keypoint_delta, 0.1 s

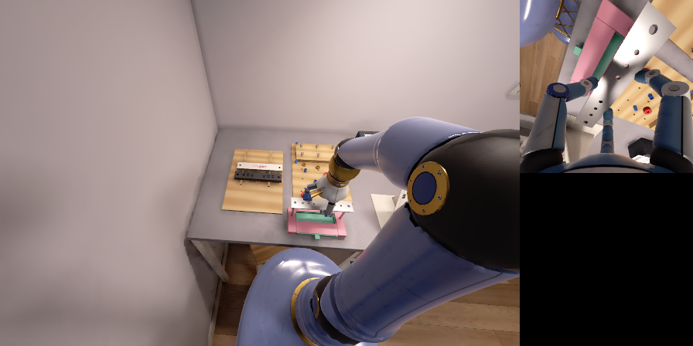R 209 582 323, -2 100 2, 8 -2 100, 67, tips 0 -22 147, 42 28 146, -42 28 146. Base. Head 5 52. Camera 702, 0 78 62, 100 0 0

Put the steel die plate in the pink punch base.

R500503498501500515499501485t500518491i498488499m504487499 B500500500 E500499
